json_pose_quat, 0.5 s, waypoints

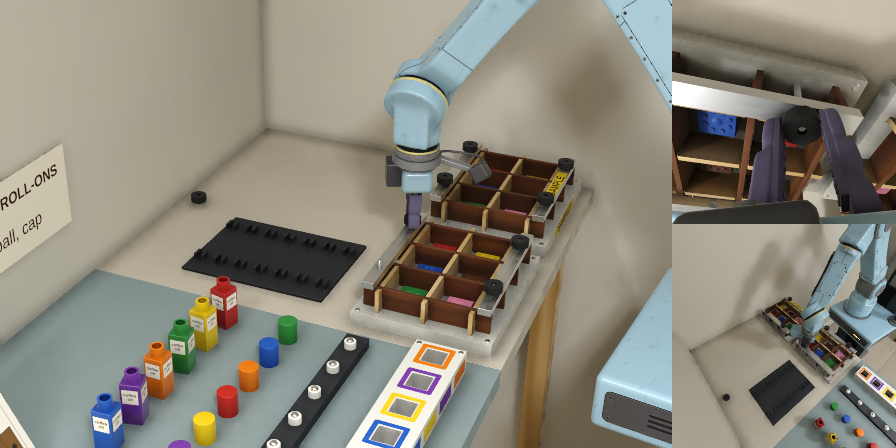R 516 76 80, 0 0 -100, 55 -84 0, 23. Camera -123 1366 855, 45 -75 -48, -86 -52 1
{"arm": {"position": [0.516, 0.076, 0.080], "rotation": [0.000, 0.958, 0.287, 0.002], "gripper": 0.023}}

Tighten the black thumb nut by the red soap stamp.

{"arm": {"position": [0.529, 0.077, 0.077], "rotation": [-0.003, 0.958, -0.286, -0.002], "gripper": 0.000}}
